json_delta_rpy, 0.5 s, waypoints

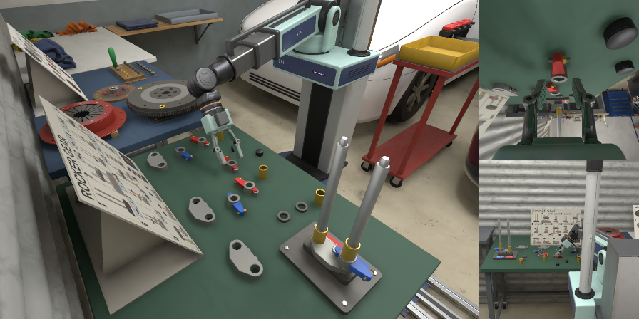R 667 243 800, 4 61 -79, -100 6 0, 45. Camera 1031 759 1264, -49 -63 -60, -78 62 -2

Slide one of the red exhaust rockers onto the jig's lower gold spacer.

{"arm": {"position": {"x": 0.0, "y": 0.0, "z": -18.0}, "grip": 0.05}}
